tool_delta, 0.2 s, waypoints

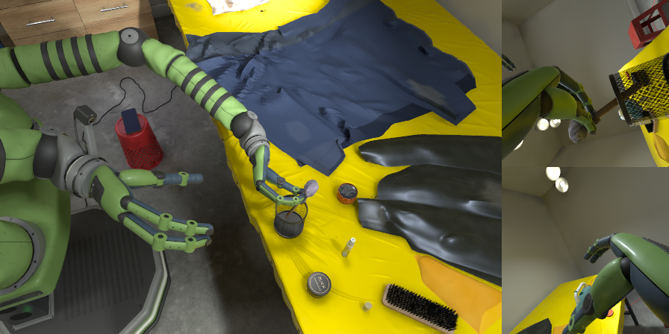R -78 448 243, 94 33 4, 18 -43 -88, 118, tips 15 -28 141, 23 110 144, 6 110 144. L 115 730 416, 85 6 -52, 50 17 85, 10, tips 14 -25 147, 24 -51 144, 6 -51 144. Camera 889, -1 83 56, 100 1 0

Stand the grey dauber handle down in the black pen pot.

R500500500500500500500 L534502498500500500490t501489500i499506498m500504498
